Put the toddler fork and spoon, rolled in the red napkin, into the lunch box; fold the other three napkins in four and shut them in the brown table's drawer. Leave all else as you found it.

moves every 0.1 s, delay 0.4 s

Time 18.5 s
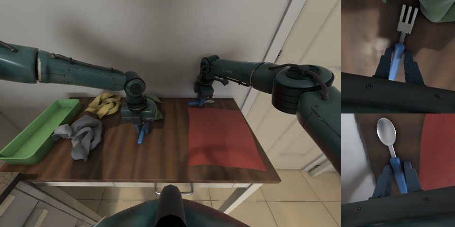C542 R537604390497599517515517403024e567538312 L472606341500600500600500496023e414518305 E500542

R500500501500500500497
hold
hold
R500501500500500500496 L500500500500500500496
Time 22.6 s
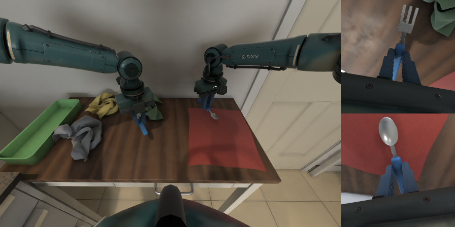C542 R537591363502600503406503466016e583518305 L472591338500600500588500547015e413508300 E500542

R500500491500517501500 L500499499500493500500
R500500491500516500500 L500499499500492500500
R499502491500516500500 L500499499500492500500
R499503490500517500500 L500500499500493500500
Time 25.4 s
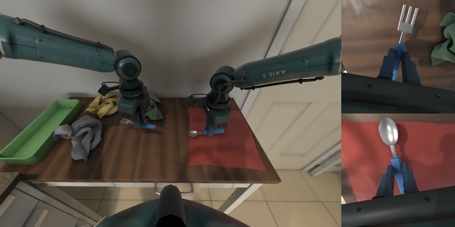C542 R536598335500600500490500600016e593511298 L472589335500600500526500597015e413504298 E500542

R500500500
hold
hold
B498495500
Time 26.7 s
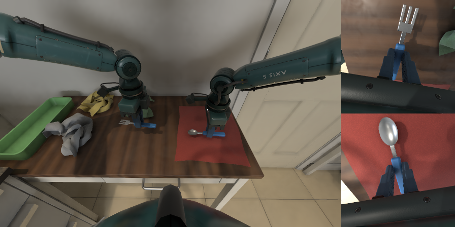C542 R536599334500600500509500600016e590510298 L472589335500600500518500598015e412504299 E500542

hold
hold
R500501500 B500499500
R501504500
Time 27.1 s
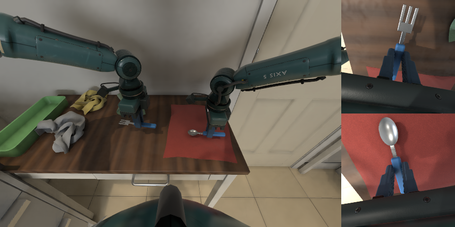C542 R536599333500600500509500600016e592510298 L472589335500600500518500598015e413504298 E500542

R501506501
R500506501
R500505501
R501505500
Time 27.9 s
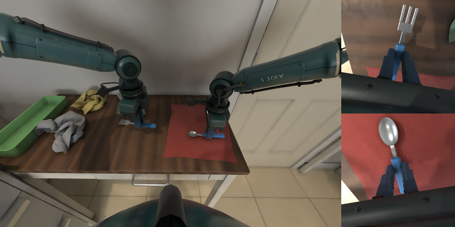C542 R536602334500600500509500600016e592511299 L472589335500600500518500598015e413504298 E500542

R500506500
R500504500
R500502500500500500506
R500500500
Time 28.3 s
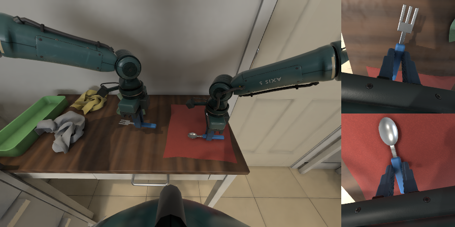C542 R536604334500600500509500600016e592512299 L472589335500600500518500598015e413504298 E500542

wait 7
R500500500500500500510
R500500500500500500505
hold
hold
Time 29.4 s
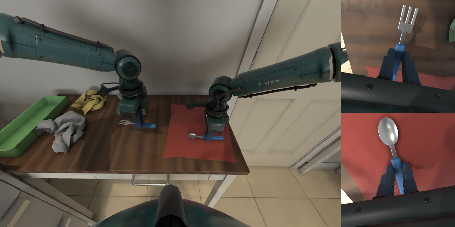C542 R536605334500600500509500600015e591513300 L472589335500600500518500598015e413504298 E500542

R500500500500500500510
hold
hold
hold
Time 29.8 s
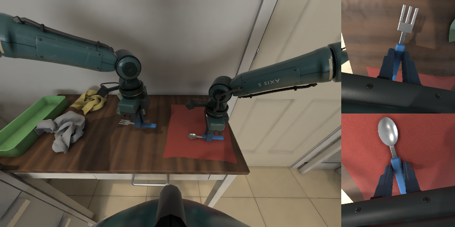C542 R536605334500600500509500600020e591513300 L472589335500600500518500598015e413504298 E500542

R500495500
R500486500
R500480500
R500478500
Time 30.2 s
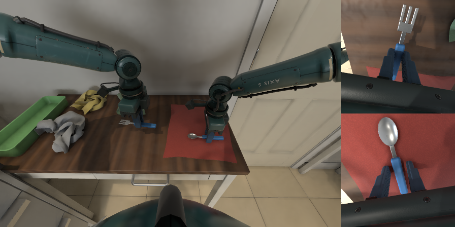C542 R536605334500600500509500600030e591513300 L472589335500600500518500598015e413504298 E500542

R500483500
R500492500
R500498500
hold
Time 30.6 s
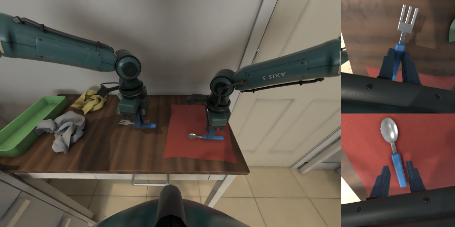C542 R536599334500600500509500600030e592511298 L472589335500600500518500598015e413504298 E500542

hold
R506499498500493500500 L504500500500499500500
R513497497500485500500 L508500500
R519495496500483500500 L512500500500498500500
R523494494500483500500e524507486 L514501500500498500500
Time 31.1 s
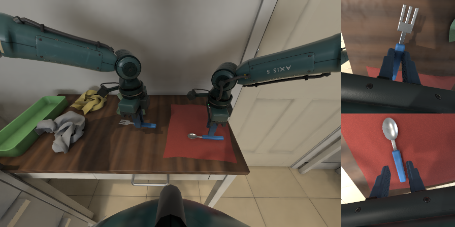C542 R536595334500600500509500600030e593509297 L472589335500600500518500598015e413504298 E500542

R527493494500483500500e529511483 L517501500500498500500
R530492494499483500500 L519501500500498500500
R532492493499483500500 L521501499500498500500
R532492492500483500500e529515476 L521501499
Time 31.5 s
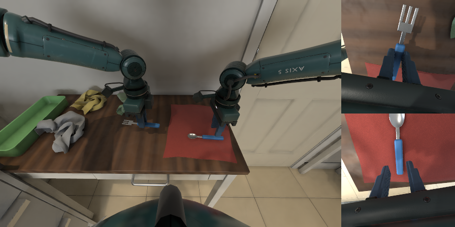C542 R542594332500600500489500599030e598509294 L476589335500600500515500599015e416504299 E500542

R532492492500483500500 L522501500501498499500
R532493492500483500500 L523501500
R529493493500482500500 L522501500500498500500
R526495493499483500503 L521501500500498500500e521500504
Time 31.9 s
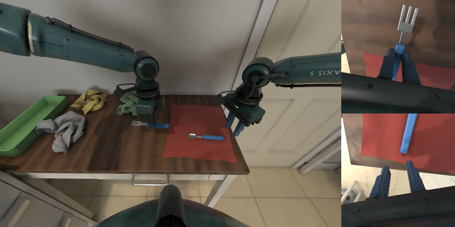C542 R556590329500600500463500593030e610513285 L485590334500600499512501599015e423504302 E500542

R522496493500483500500 L523502500e522500503
R519497493500483499500 L525503500
R518498493500484499500 L527504500
R518498493500484500503 L529505500
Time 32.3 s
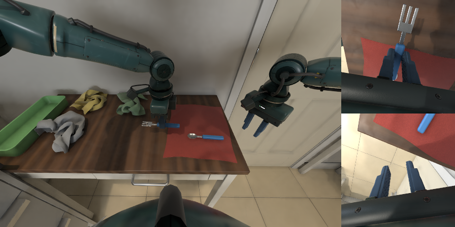C542 R569587326499600500440499580031e621519275 L494590334500600500510500600015e431505304 E500542

R518498492500484500500 L531506499
R518498492500484500500 L532506500
R517498492500484500500 L531506500
R516498492499484500504 L531506500e530508499
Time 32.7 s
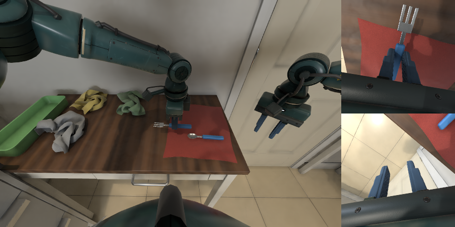C542 R578586323500600500422500563036e626522267 L506591334500600500509500600015e441506306 E500542

R515498493499484500500 L530506499
R515499493500484500503 L528505500
R513499494500484500500 L525505500
R511499495500483500500 L522505500
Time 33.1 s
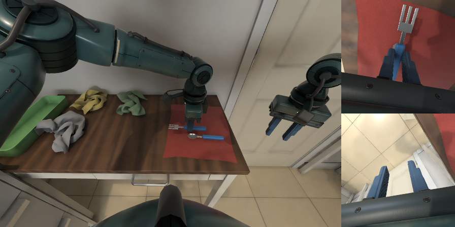C542 R585585319500600500409500542040e629526260 L520594334500600500509500600015e453511307 E500542

R509499496500483500500 L518504500
R507499497500485500500 L513503500
R503499498500491500500 L507501500
R501500499
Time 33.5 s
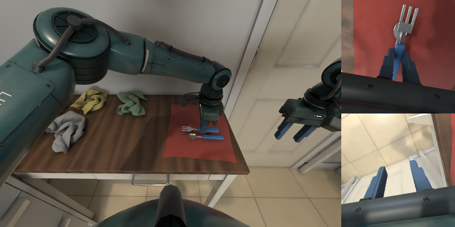C542 R591584317500600500402500518043e632529254 L531597334500600500509500600015e464516306 E500542

L500500500
L500500500
hold
L500501500
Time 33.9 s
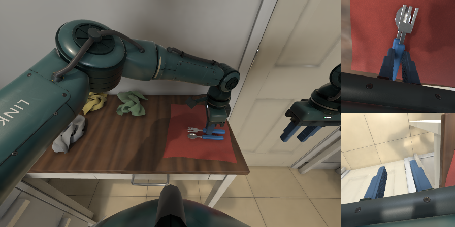C542 R594584315500600500400500500043e633531251 L536598334500600500509500600015e470519305 E500542

L500503499
L500505499
L499505498
L499505498
L500505499
L500506500
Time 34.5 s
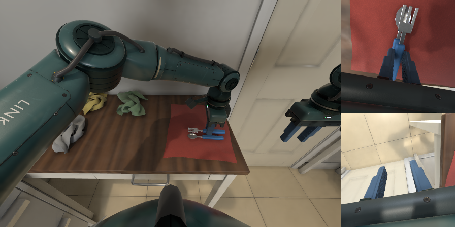C542 R594584315500600500400500500043e633531251 L536598333500600500509500600015e470519305 E500542

L500506500
L500506500
L500505500
L500505500
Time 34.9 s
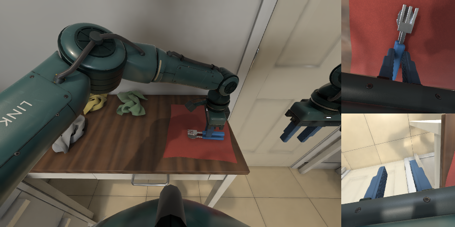C542 R594584315500600500400500500043e633531251 L536600333500600500509500600015e470520305 E500542

L500505500
L500500500
hold
hold
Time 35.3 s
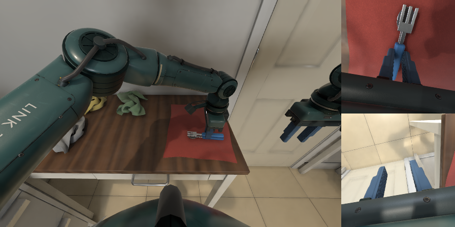C542 R594584315500600500400500500043e633531251 L536603333500600500509500600015e470522306 E500542

hold
hold
hold
hold
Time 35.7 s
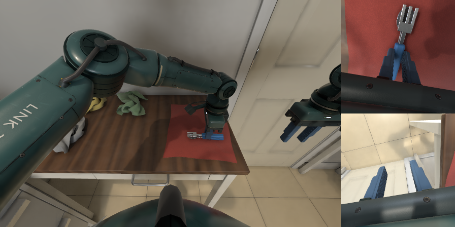C542 R594584315500600500400500500043e633531251 L536603333500600500509500600015e470522306 E500542

hold
L500500500500500500510
L500500500500500500508
hold
hold
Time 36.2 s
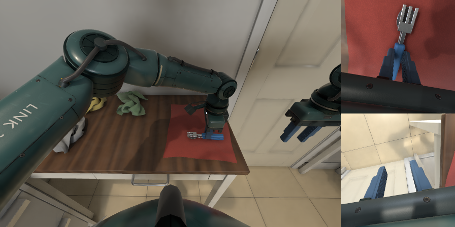C542 R594584315500600500400500500043e633531251 L536603333500600500509500600015e470522306 E500542

L500500500500500500511
hold
hold
hold
hold
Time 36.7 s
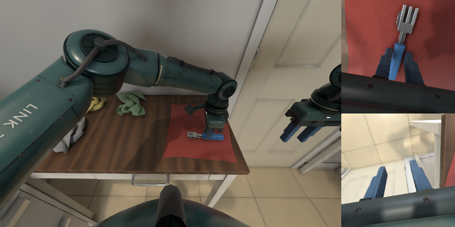C542 R594584315500600500400500500043e633531251 L536603333500600500509500600023e470522306 E500542

L500494500
L500486499
L500481499
L500482500
L500488500
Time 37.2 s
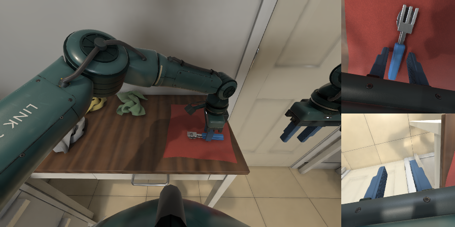C542 R594584315500600500400500500043e633531251 L536603333500600500509500600034e470522306 E500542

L500495500
hold
hold
R499500500500497500500 L498500500500508500500
